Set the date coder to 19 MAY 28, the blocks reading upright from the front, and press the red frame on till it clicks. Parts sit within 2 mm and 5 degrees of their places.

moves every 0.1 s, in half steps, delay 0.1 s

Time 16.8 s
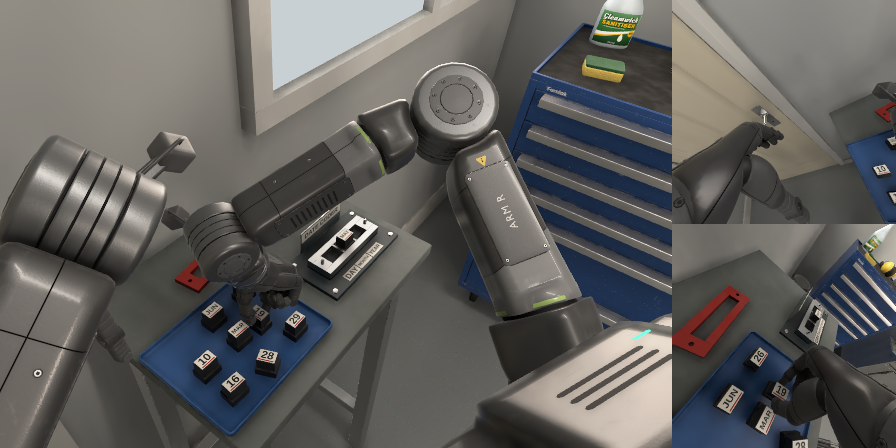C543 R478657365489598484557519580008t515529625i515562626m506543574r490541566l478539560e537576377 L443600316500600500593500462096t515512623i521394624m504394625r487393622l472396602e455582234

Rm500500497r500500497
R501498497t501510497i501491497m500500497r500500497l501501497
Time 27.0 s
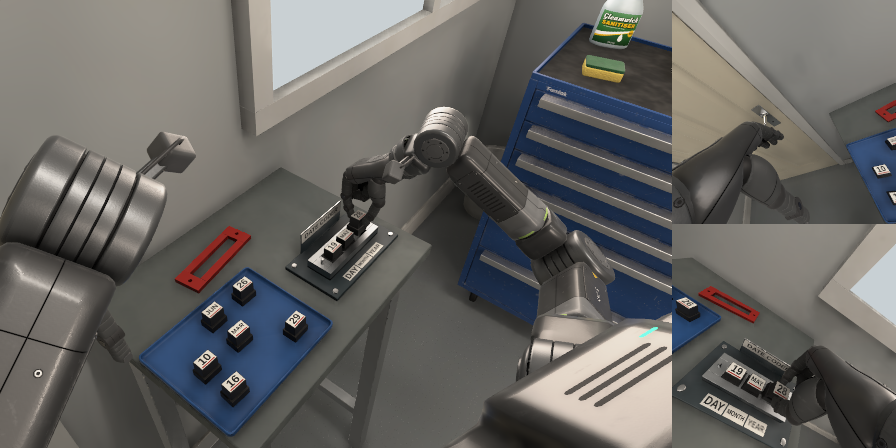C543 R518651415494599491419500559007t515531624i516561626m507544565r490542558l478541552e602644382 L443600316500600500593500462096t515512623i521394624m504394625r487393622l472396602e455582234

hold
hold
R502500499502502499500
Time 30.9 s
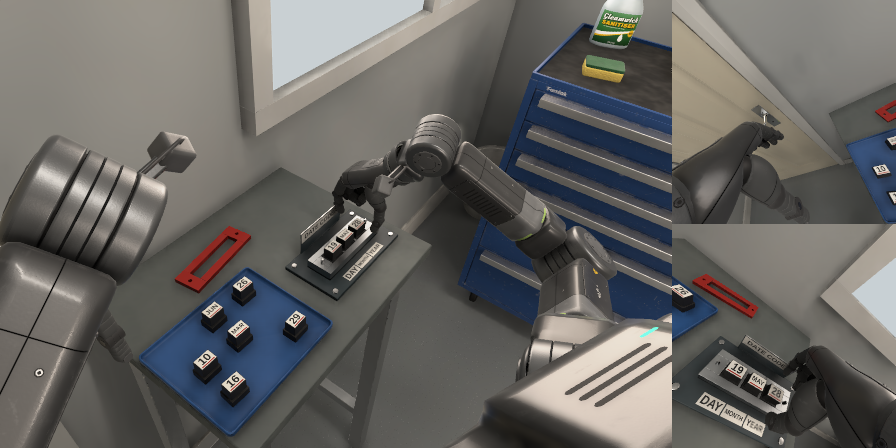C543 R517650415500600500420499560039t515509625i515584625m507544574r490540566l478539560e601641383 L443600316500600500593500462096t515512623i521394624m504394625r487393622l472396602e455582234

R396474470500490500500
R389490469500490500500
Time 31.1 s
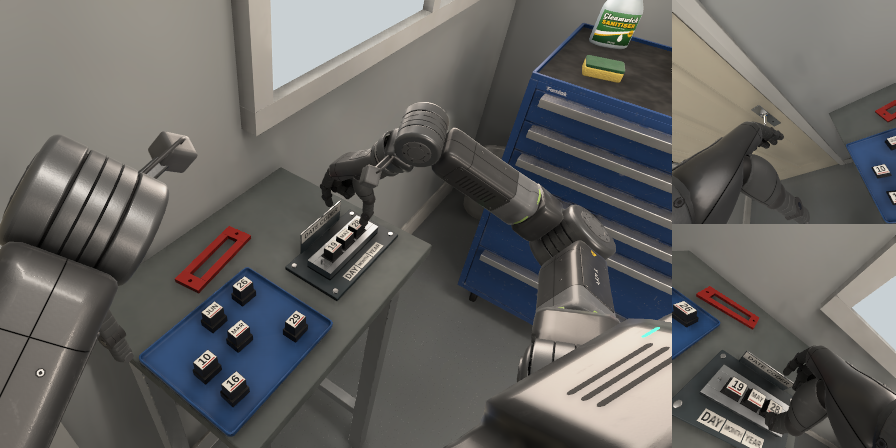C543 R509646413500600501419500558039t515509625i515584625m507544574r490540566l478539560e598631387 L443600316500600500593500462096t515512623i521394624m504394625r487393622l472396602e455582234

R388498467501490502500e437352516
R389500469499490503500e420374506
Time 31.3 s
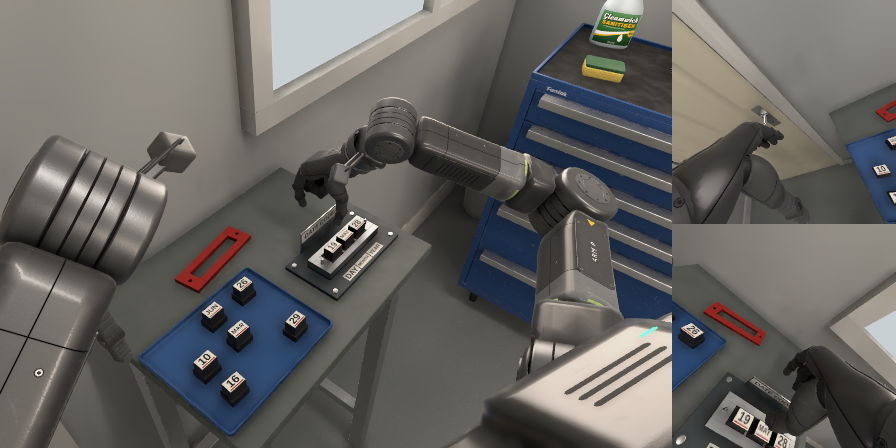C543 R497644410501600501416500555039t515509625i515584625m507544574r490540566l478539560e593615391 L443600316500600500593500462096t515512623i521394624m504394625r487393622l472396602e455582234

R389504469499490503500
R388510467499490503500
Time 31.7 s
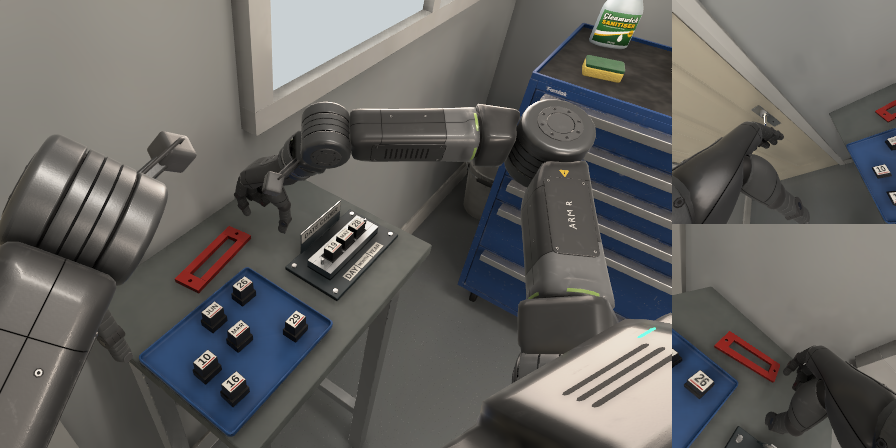C543 R474646404501600500413501549039t515509625i515584625m507544574r490540566l478539560e574591390 L443600316500600500593500462096t515512623i521394624m504394625r487393622l472396602e455582234

R426550479
R445544482500498504500
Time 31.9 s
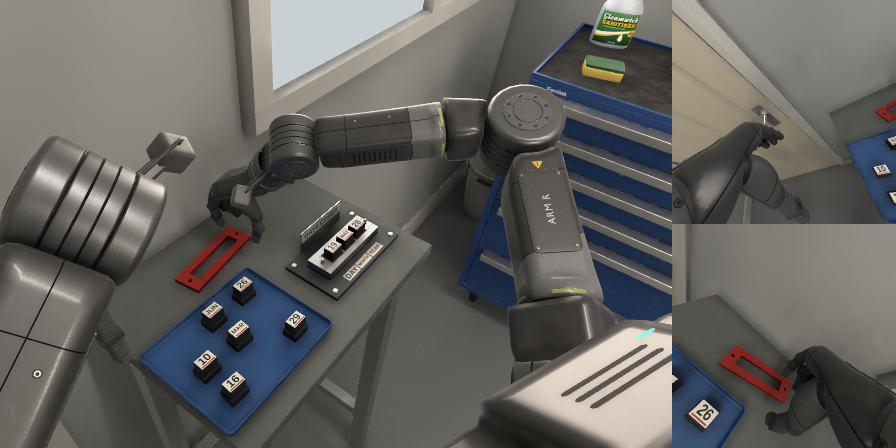C543 R463651401501600500412501547039t515509625i515584625m507544574r490540566l478539560e562587389 L443600316500600500593500462096t515512623i521394624m504394625r487393622l472396602e455582234

R467534488500498504500
R486522493
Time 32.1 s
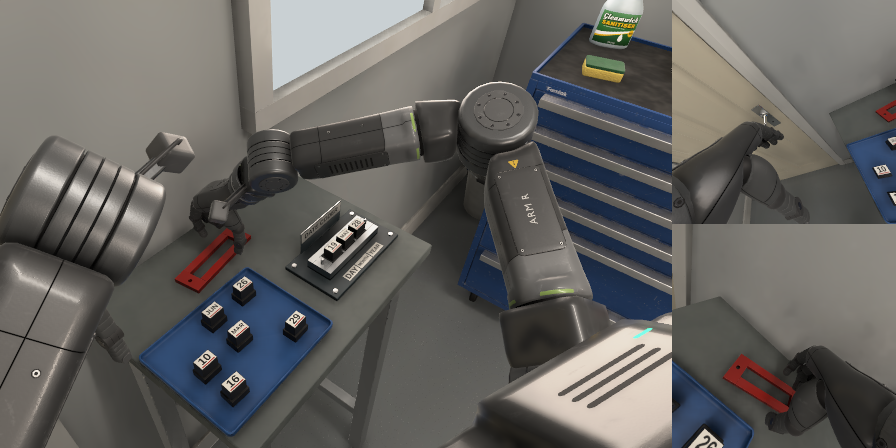C543 R457656400500600500411500546039t515509625i515584625m507544574r490540566l478539560e555587388 L443600316500600500593500462096t515512623i521394624m504394625r487393622l472396602e455582234

R497510497
hold
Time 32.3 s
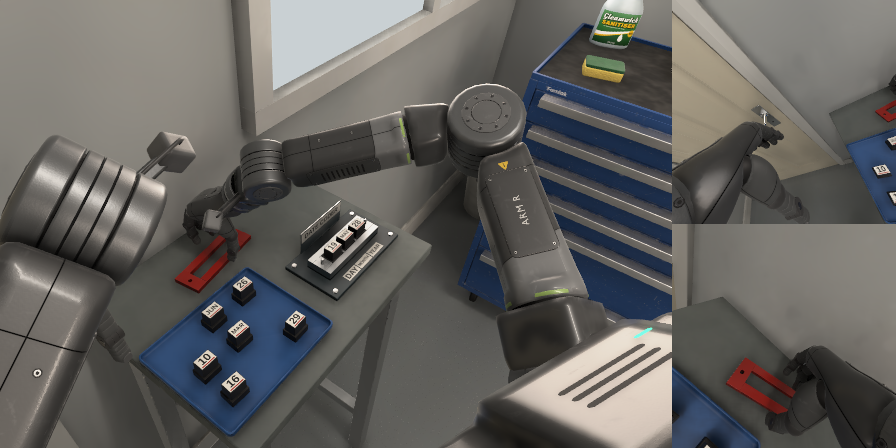C543 R455659399499600500411499546039t515509625i515584625m507544574r490540566l478539560e553588388 L443600316500600500593500462096t515512623i521394624m504394625r487393622l472396602e455582234

hold
hold
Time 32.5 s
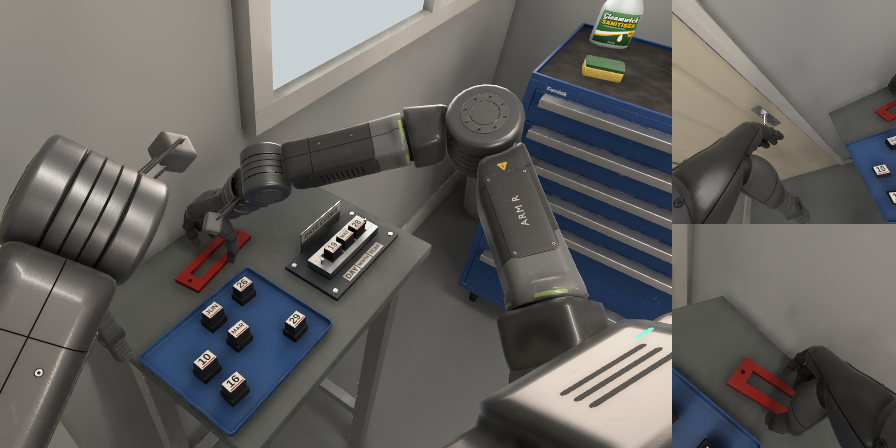C543 R455659399499600500411499546039t515509625i515584625m507544574r490540566l478539560e553588388 L443600316500600500593500462096t515512623i521394624m504394625r487393622l472396602e455582234

R500510500t500504500i500495500
R500522500
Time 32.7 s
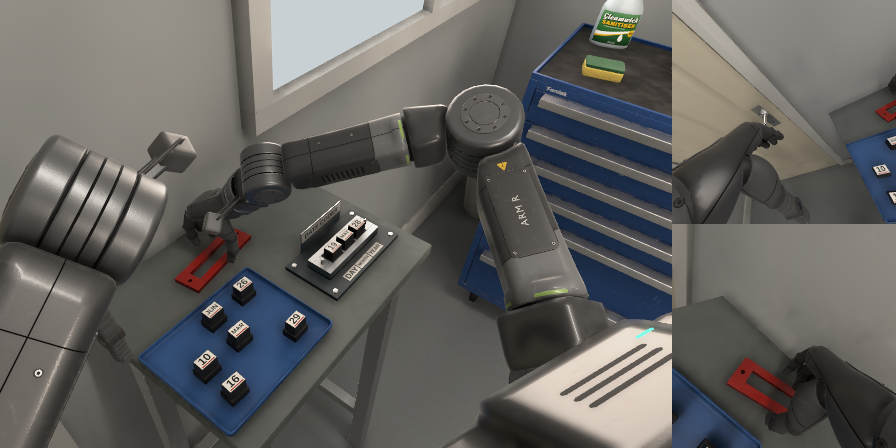C543 R454659399499600500411499546039t515509625i515584625m507544574r490540566l478539560e553588388 L443600316500600500593500462096t515512623i521394624m504394625r487393622l472396602e455582234

R502522499t500504500i500495500
R501512497t500503500i500495500
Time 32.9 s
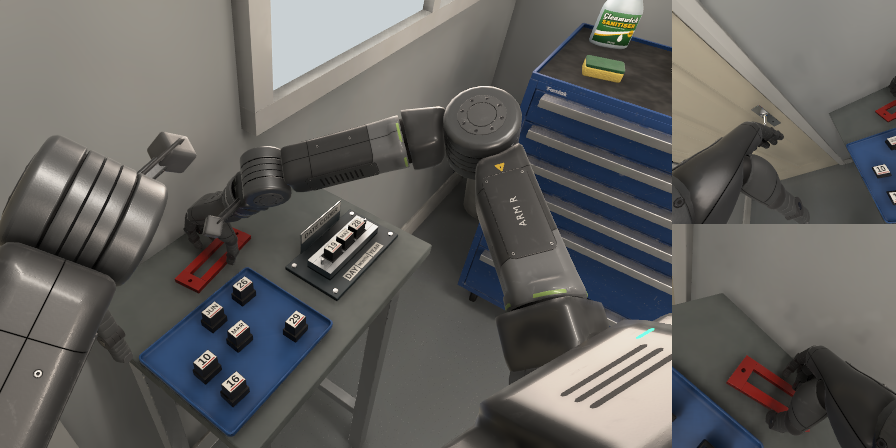C543 R454662399499600500411499546035t515512625i515580625m507544574r490540566l478539560e552589388 L443600316500600500593500462096t515512623i521394624m504394625r487393622l472396602e455582234

Rt500503500i500495500
Rt500504500i500495500
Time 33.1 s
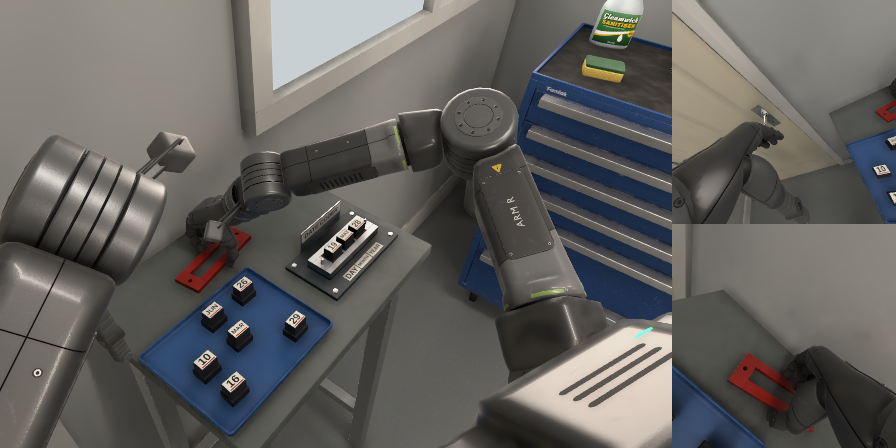C543 R454664400499600500411499546032t515513625i515578625m507544574r490540566l478539560e552589388 L443600316500600500593500462096t515512623i521394624m504394625r487393622l472396602e455582234

R501500497t500501500i500499500
R501498497t501505499i501495499m500500498r500500498l501500499
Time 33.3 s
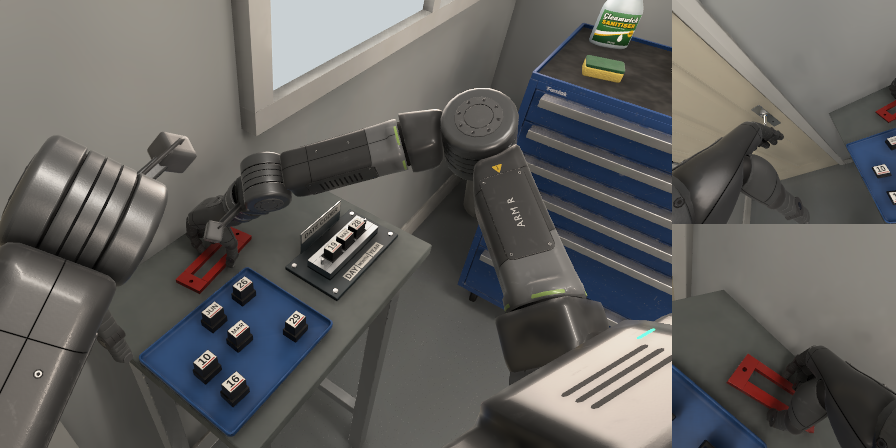C543 R454664399499600500411499546031t515514625i515576625m507544574r490540566l478539560e551589388 L443600316500600500593500462096t515512623i521394624m504394625r487393622l472396602e455582234

R501490497t501507499i501493499m500500497r500500497l501500497
R504478498t501508499i501492499m500500497r500500497
R514460498m500500497r500500497l501500497
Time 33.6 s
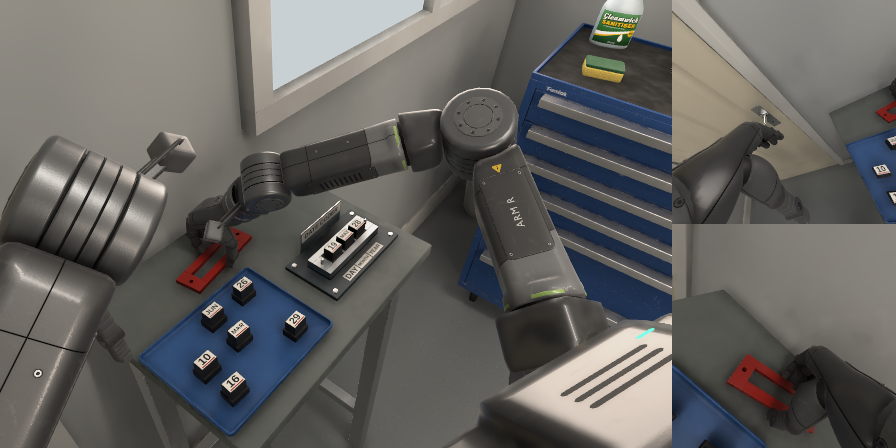C543 R454663399499600500411499546030t515514624i515576625m507544573r490540565l479539558e551589388 L443600316500600500593500462096t515512623i521394624m504394625r487393622l472396602e455582234

R530446500m500500497r500500497
R550434505500502500500m500500497r500500497l500500498
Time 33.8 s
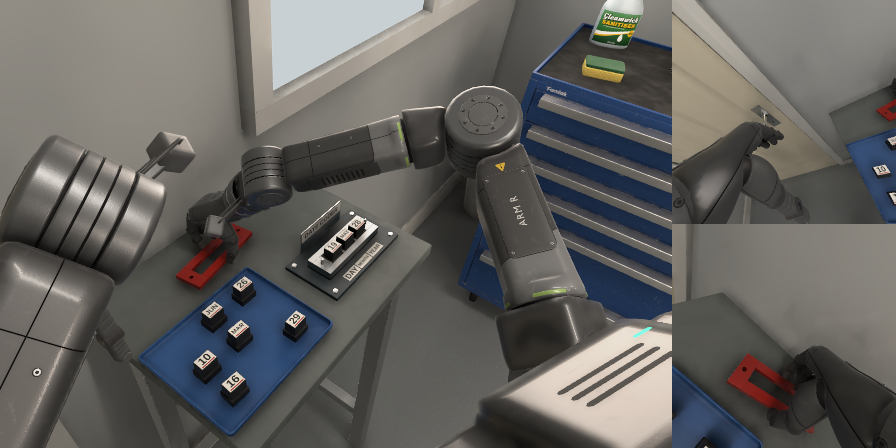C543 R455660400499600500411499546030t515515624i515575625m507544571r490540563l479539557e554588388 L443600316500600500593500462096t515512623i521394624m504394625r487393622l472396602e455582234

R569432508500504500500m500500497r500500497l500500498
R585442510500504500500
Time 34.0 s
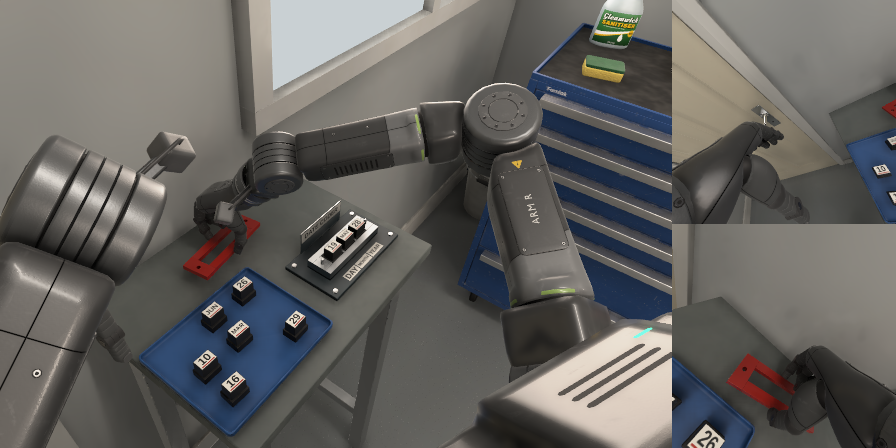C543 R462651401499600500412499547030t515515624i515575625m507544568r490540560l479539555e565587389 L443600316500600500593500462096t515512623i521394624m504394625r487393622l472396602e455582234

R596458511499506498500m500500497r500501498l500501498
R605476512501508497500e600570510
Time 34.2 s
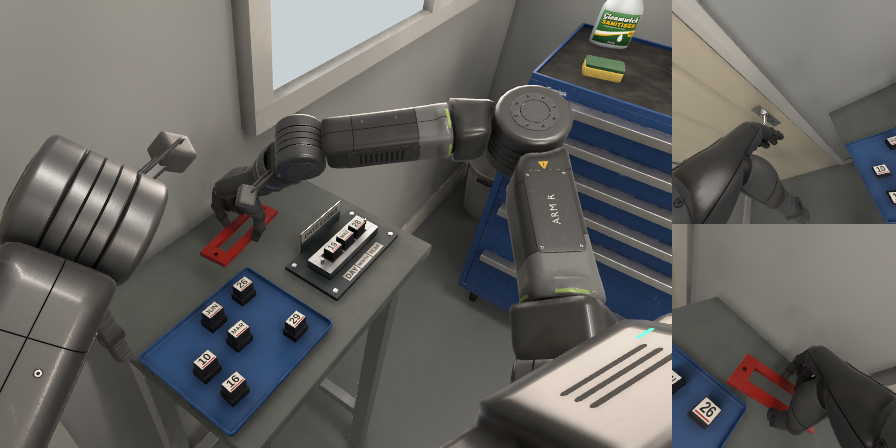C543 R469647401498600500412499548030t515515624i515575625m507544567r490540559l479539554e570589390 L443600316500600500593500462096t515512623i521394624m504394625r487393622l472396602e455582234

R607490511501510497500
R607498511499510498500m500501499r500501499l500501499
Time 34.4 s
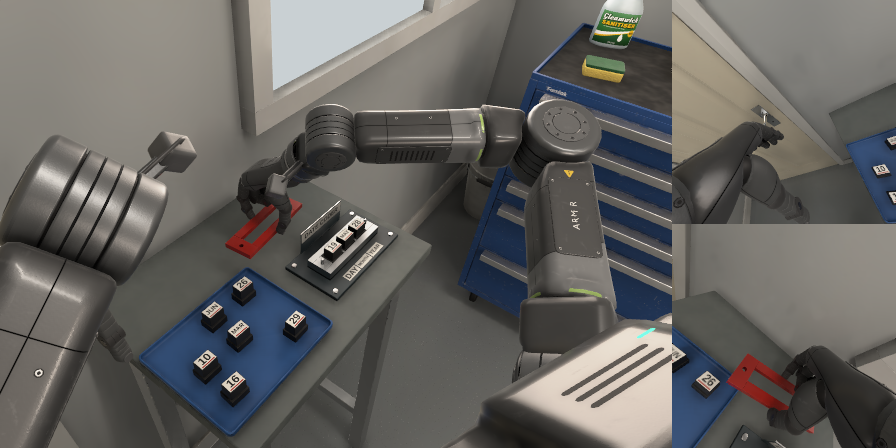C543 R480644403499600500414499550030t515515624i515576625m507544565r490541558l479540553e581595391 L443600316500600500593500462096t515512623i521394624m504394625r487393622l472396602e455582234

R605498512499508498500
R600502510499508498500e545646483
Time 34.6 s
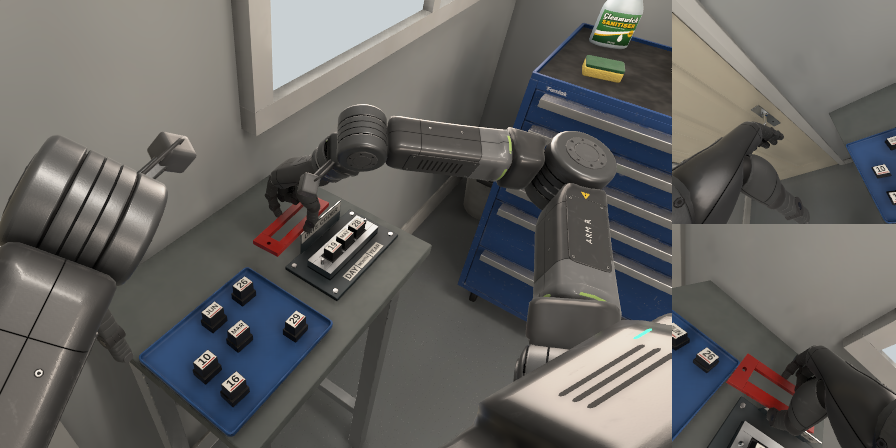C543 R491644404499600500416499554030t515515624i515575625m507544565r490541558l479541552e591609391 L443600316500600500593500462096t515512623i521394624m504394625r487393622l472396602e455582234

R591504509499508498500e533624475
R569516508501506497500
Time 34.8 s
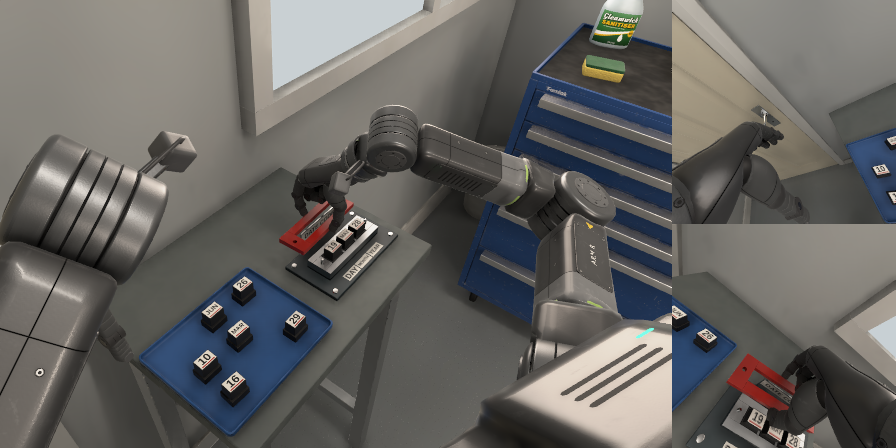C543 R502644406498600500417499556030t515515624i515575625m507545564r490542557l478541552e596625389 L443600316500600500593500462096t515512623i521394624m504394625r487393622l472396602e455582234

R545528505501504497500
R522526501
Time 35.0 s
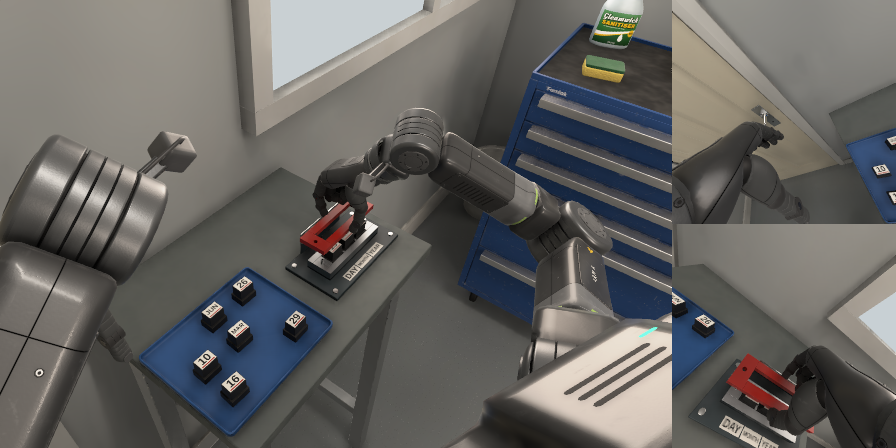C543 R509646407498600500418499558030t515515624i515575625m507545564r490542557l478541552e598635386 L443600316500600500593500462096t515512623i521394624m504394625r487393622l472396602e455582234

R506518499
hold
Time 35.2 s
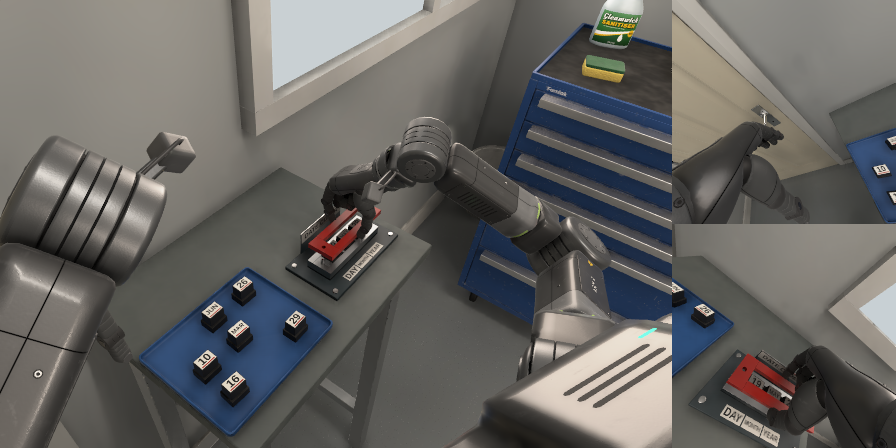C543 R512649407499600500419499558030t515515624i515575625m507545564r490542557l478541552e599640385 L443600316500600500593500462096t515512623i521394624m504394625r487393622l472396602e455582234

R501500497
hold
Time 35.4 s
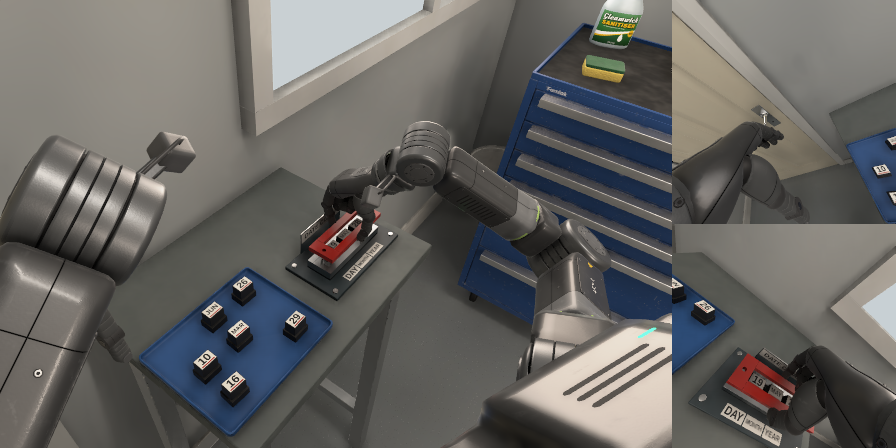C543 R512650407499600500419499558030t515515624i515575625m507545564r490542557l478541552e600641384 L443600316500600500593500462096t515512623i521394624m504394625r487393622l472396602e455582234

hold
R499500498502502499500
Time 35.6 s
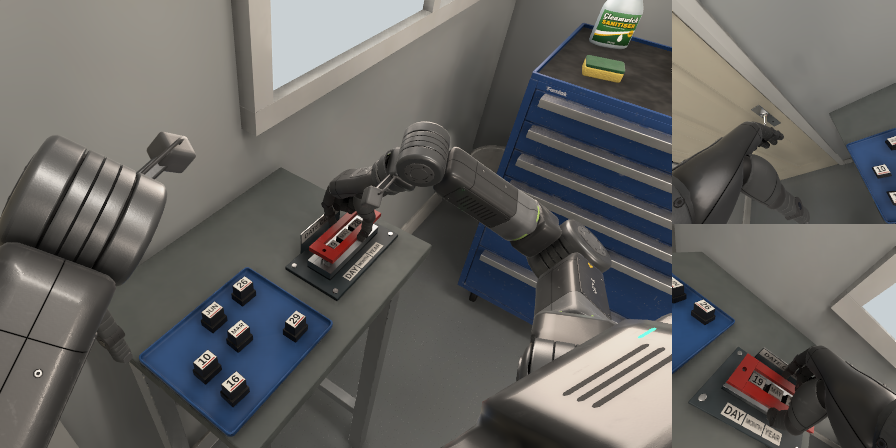C543 R512651407499600500419499558030t515515624i515575625m507545564r490542557l478541552e600641384 L443600316500600500593500462096t515512623i521394624m504394625r487393622l472396602e455582234

R500504500
R500506500
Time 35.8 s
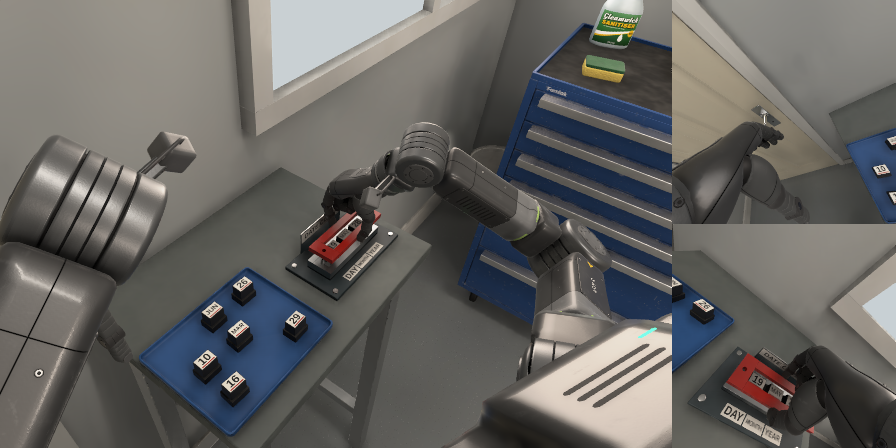C543 R512651407500600501419499559030t515515624i515575625m507545564r490542557l478541552e600641384 L443600316500600500593500462096t515512623i521394624m504394625r487393622l472396602e455582234

R501510497
R501510497
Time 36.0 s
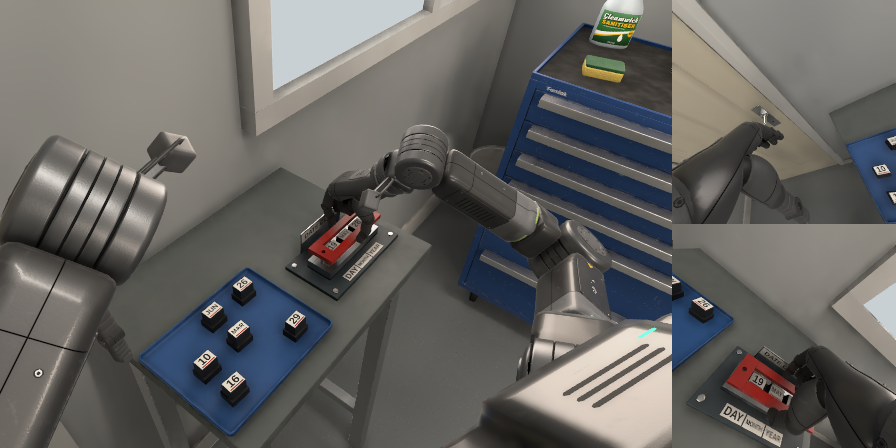C543 R512652408500600501419499559030t515515624i515575625m507545564r490542557l478541552e600641384 L443600316500600500593500462096t515512623i521394624m504394625r487393622l472396602e455582234

R501510497
R501508497
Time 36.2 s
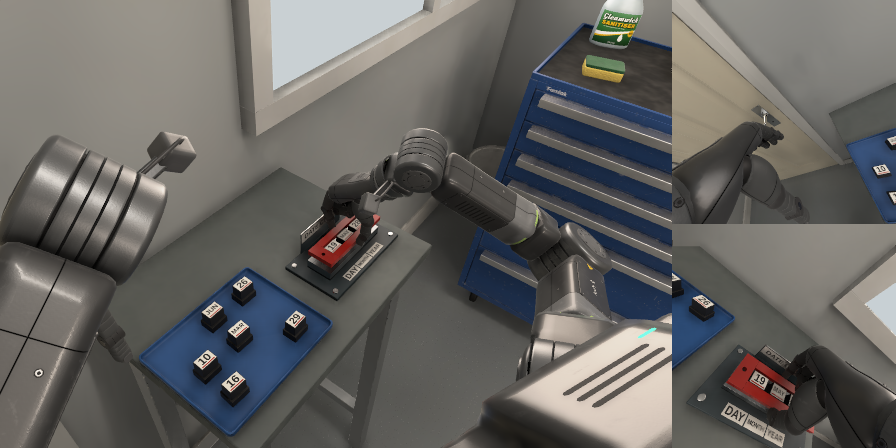C543 R512653408500600501419499559030t515515624i515575625m507545564r490542557l478541552e600642384 L443600316500600500593500462096t515512623i521394624m504394625r487393622l472396602e455582234

R501506497
R501506497
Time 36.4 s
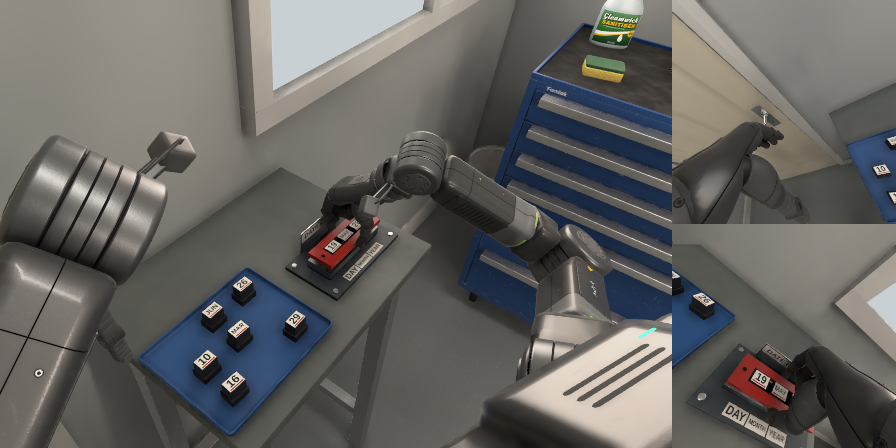C543 R512655407500600501419499559030t515515624i515575625m507545564r490542557l478541552e600643383 L443600316500600500593500462096t515512623i521394624m504394625r487393622l472396602e455582234

R501506497
R501504497
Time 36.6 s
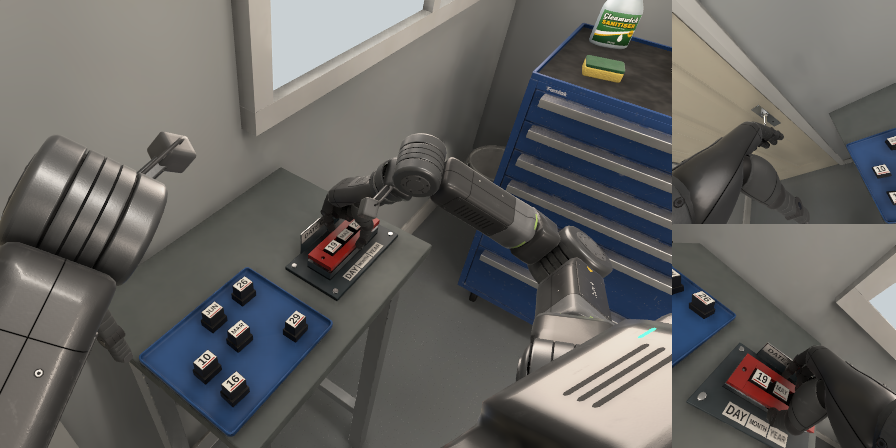C543 R512656407500600501419499559030t515515624i515576625m507545564r490542557l478541552e601643383 L443600316500600500593500462096t515512623i521394624m504394625r487393622l472396602e455582234

R501502497
hold
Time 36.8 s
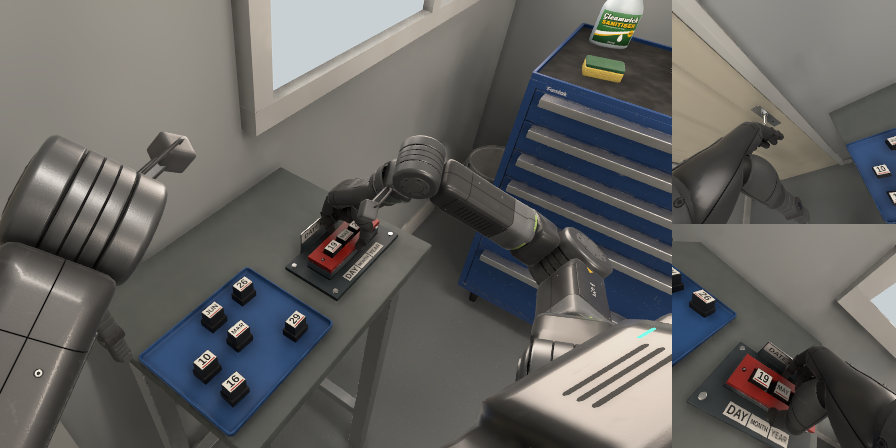C543 R512656407500600501419499559030t515515624i515576625m507545564r490542557l478541552e601644383 L443600316500600500593500462096t515512623i521394624m504394625r487393622l472396602e455582234

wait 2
Rt500504500i500496500
R501494497t500499500i500499500
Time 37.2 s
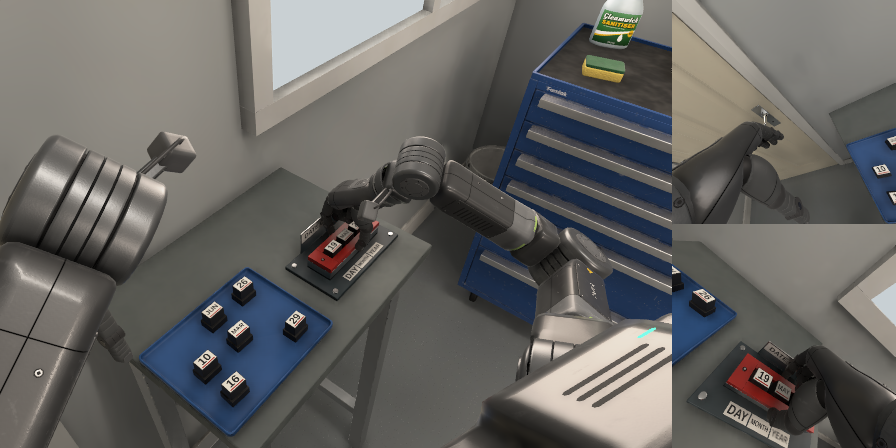C543 R512657407500600501419499559030t515515624i515576625m507545564r490542557l478541552e601644383 L443600316500600500593500462096t515512623i521394624m504394625r487393622l472396602e455582234

R501490497i500501500
R501484497t500498500i500501500
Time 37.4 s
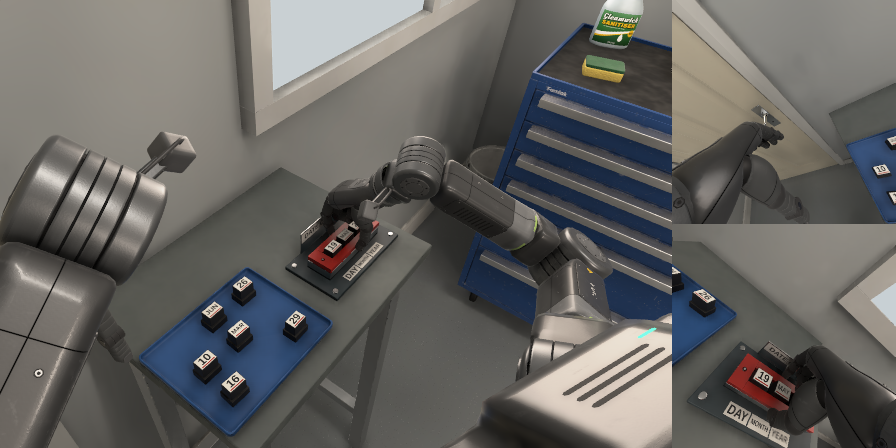C543 R512656407500600501419499559032t515514624i515577625m507545564r490542557l478541552e601643383 L443600316500600500593500462096t515512623i521394624m504394625r487393622l472396602e455582234

R503480497i500501500
R503478497498498501500t500499500i500502500m500499502r500500502l500500502
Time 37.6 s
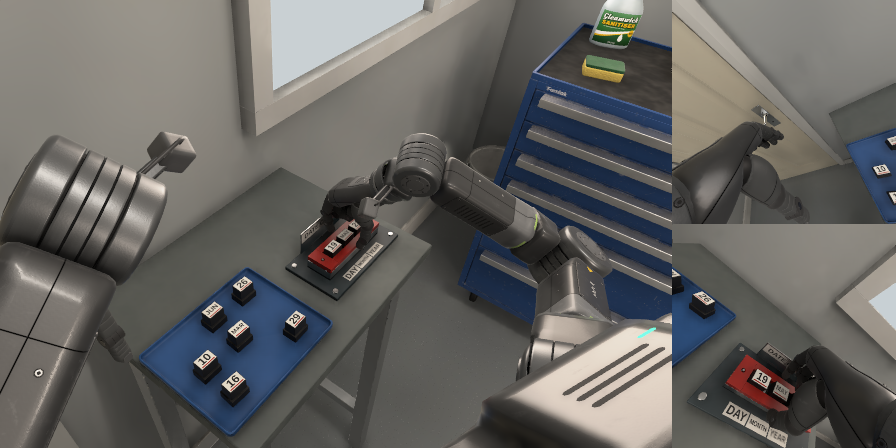C543 R512655407500600501419499559033t515513624i515577625m507545564r490542557l478541552e600643383 L443600316500600500593500462096t515512623i521394624m504394625r487393622l472396602e455582234

R502486495497498499500t500501500m500499505r500498503
Ri500502500m500499507r500499506l500498505
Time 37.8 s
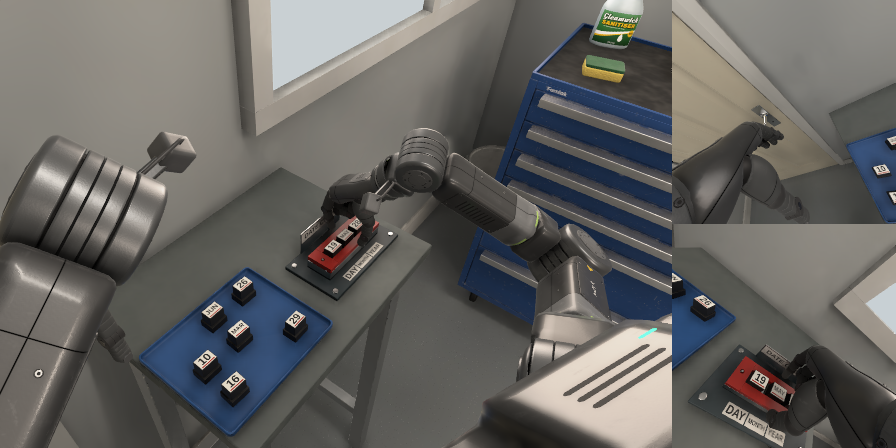C543 R512653407499600500419500558033t515513624i515578625m507544566r490542559l478541553e600642384 L443600316500600500593500462096t515512623i521394624m504394625r487393622l472396602e455582234

Rm500500506
Rm500500504r500500504l500500503
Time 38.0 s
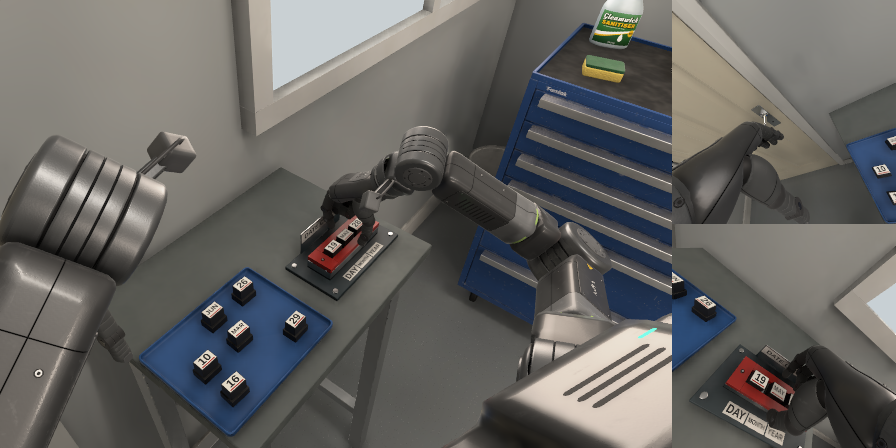C543 R512653407500600500419500558033t515513624i515579625m507543570r490540562l478540556e600642384 L443600316500600500593500462096t515512623i521394624m504394625r487393622l472396602e455582234

Rt500503500i500497500m500500503r500500503l501500503
R499498498t500508500i500491500
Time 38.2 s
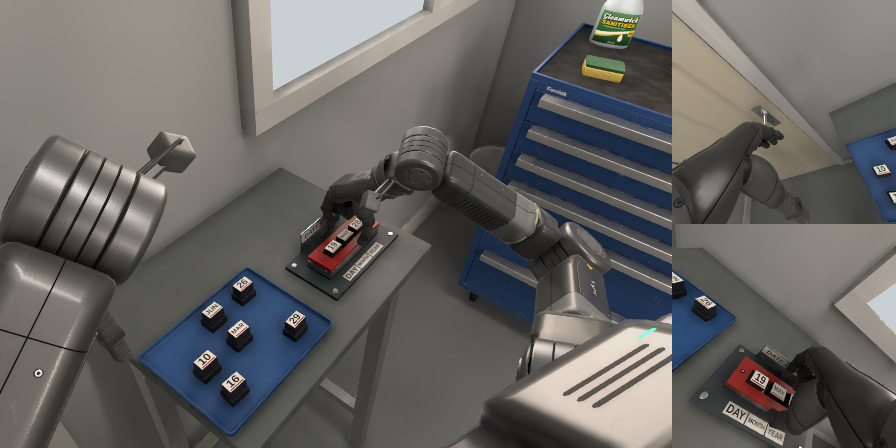C543 R512653407500600500419500558033t515514624i515580625m507543573r490540564l478540558e600642384 L443600316500600500593500462096t515512623i521394624m504394625r487393622l472396602e455582234

Rt500505500i500494500
Rt500505499i501495499m500500499r500500499l500500499
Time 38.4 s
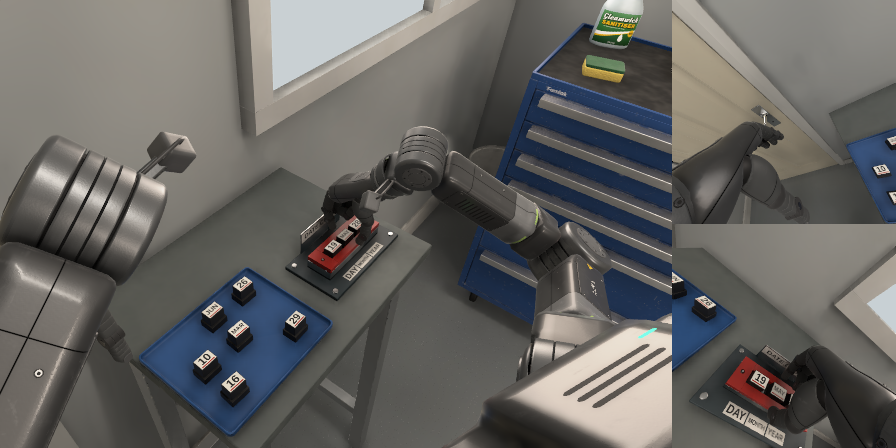C543 R512653407500600500419500558024t515519624i515573625m507543574r490540566l479539559e600642384 L443600316500600500593500462096t515512623i521394624m504394625r487393622l472396602e455582234

R501498497t500501500i500498500m499500500r499500500l500499500
R501500497t500503500i500496500l500500501
Rt500503500m500500501r500500501l500500501
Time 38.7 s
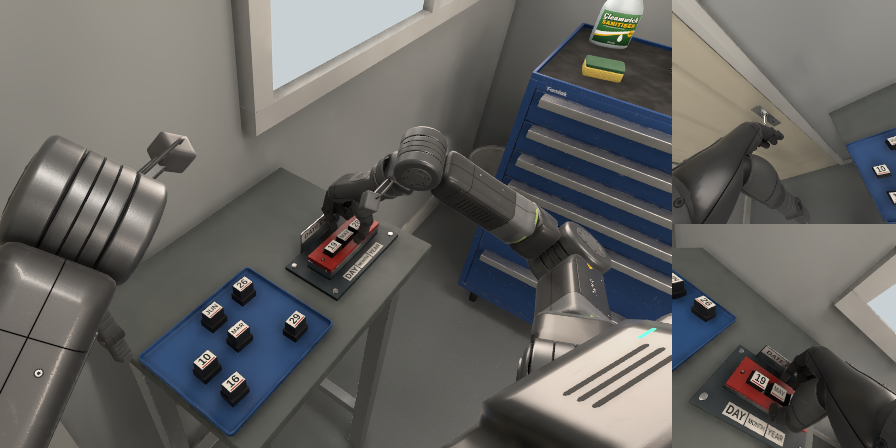C543 R512653407500600500419500558022t515521624i515571625m506543574r490540565l479539559e600642384 L443600316500600500593500462096t515512623i521394624m504394625r487393622l472396602e455582234

Rt500504500i500497500
R501500497t499500500i500499500
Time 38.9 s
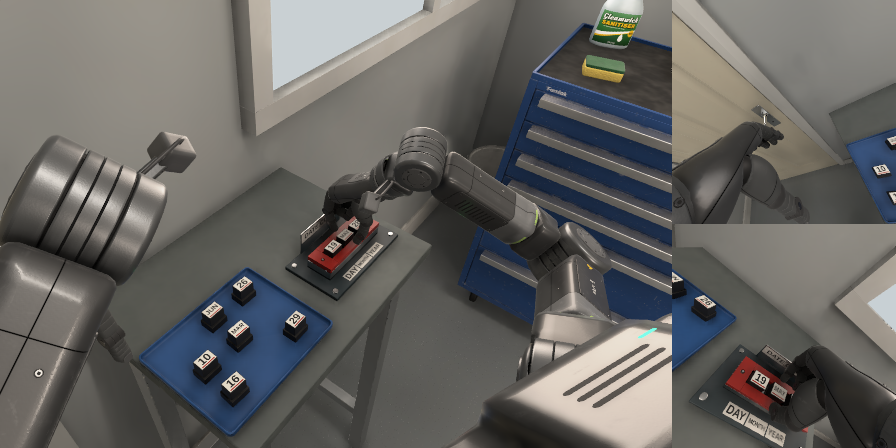C543 R512653407500600500419500558019t515522624i515570625m506543574r490540566l479539560e600642384 L443600316500600500593500462096t515512623i521394624m504394625r487393622l472396602e455582234

R501502497t500504499i500495499m500500499r500500498l500500499
R501504497t500501500i500499500m500501500r500500499l501500500
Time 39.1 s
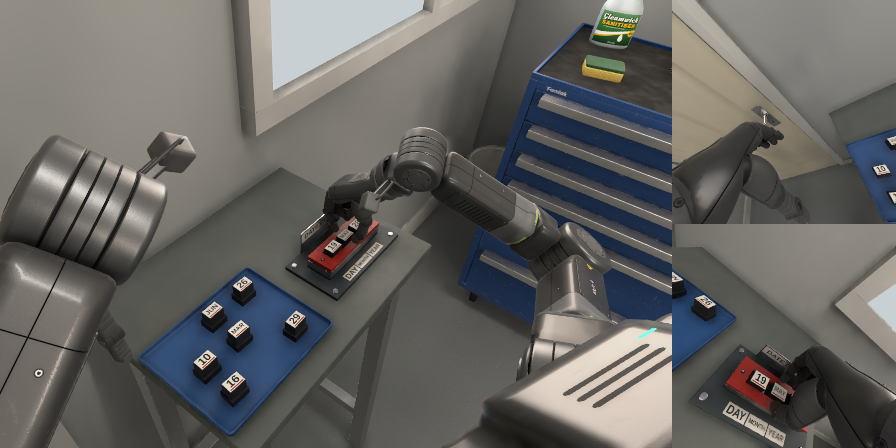C543 R512653407500600500419500558017t515524624i515569625m506543574r490540566l479539560e600642384 L443600316500600500593500462096t515512623i521394624m504394625r487393622l472396602e455582234

R501506497t500501500i500499500
R501510497t500505499i500495499m500500498r500500498l500500498
